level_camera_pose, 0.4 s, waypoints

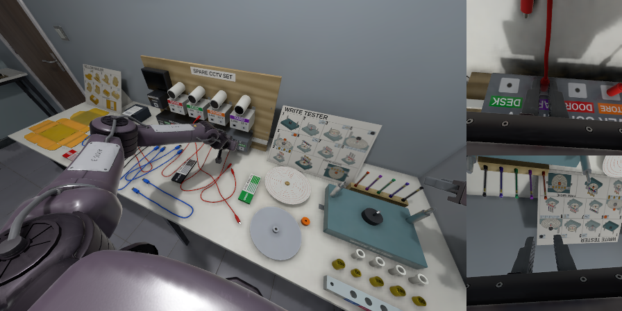R 533 343 231, 12 61 78, -99 0 16, 26. L -10 589 635, 27 75 61, -91 0 41, 11. Base. Head 24 46. Camera 659, 0 72 69, 100 0 0
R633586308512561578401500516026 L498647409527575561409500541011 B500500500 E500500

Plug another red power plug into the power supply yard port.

R633586308513562577401500516026 L497647409527575560409500541025 B501500499
